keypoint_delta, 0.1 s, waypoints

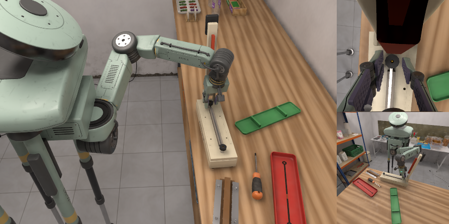R 166 793 921, -4 96 27, 99 0 14, 33. Base. Camera 889, -1 68 73, 100 1 0

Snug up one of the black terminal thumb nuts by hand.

R508500503489500484483500508 B500500500
